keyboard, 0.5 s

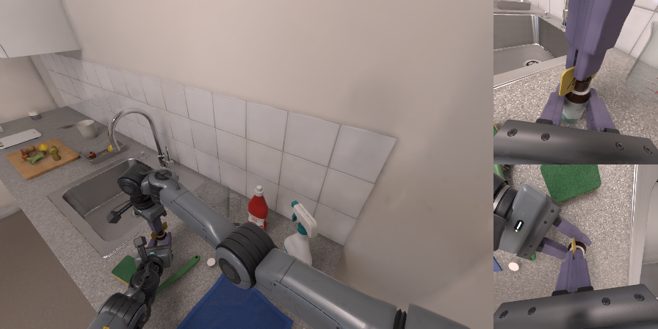R -295 575 421, 0 100 0, -83 0 55, 1. L -293 639 426, -15 34 93, 99 0 16, 34. Base. Camera 693, 0 60 80, 100 0 0

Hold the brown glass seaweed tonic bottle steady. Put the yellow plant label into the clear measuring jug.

R> x1 L> x34
